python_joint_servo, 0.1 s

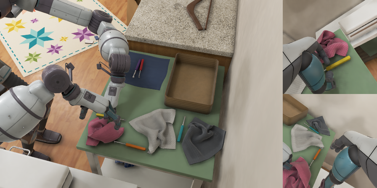R joints 85 61 -44 121 -125 86 -132, 699 -291 208, 0 0 -100, 100 0 0, 119, tips 21 -14 152, 30 130 154, 6 130 155. L joints 87 23 -65 95 77 -69 -26, 678 -123 23, -1 0 -100, -4 100 0, 12, tips 24 -36 133, 26 -81 135, 9 -55 93. Torso joints 401. Camera 1004 -855 1079, -16 63 -76, 97 23 -1
right.servo_j([1.487, 1.068, -0.766, 2.118, -2.184, 1.508, -2.305])
right.gripper.move(0.119)
right.move_thumb(0.021, -0.014, 0.152)
right.move_index(0.030, 0.130, 0.154)
right.move_middle(0.006, 0.130, 0.155)
left.servo_j([1.518, 0.393, -1.126, 1.663, 1.338, -1.210, -0.459])
left.gripper.move(0.012)
left.move_thumb(0.024, -0.036, 0.133)
left.move_index(0.026, -0.081, 0.135)
left.move_middle(0.009, -0.055, 0.093)
torso.move(0.401)

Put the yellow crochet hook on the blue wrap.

right.servo_j([1.486, 1.068, -0.766, 2.117, -2.184, 1.507, -2.306])
left.servo_j([1.514, 0.392, -1.127, 1.662, 1.333, -1.205, -0.459])
left.move_index(0.025, -0.080, 0.135)
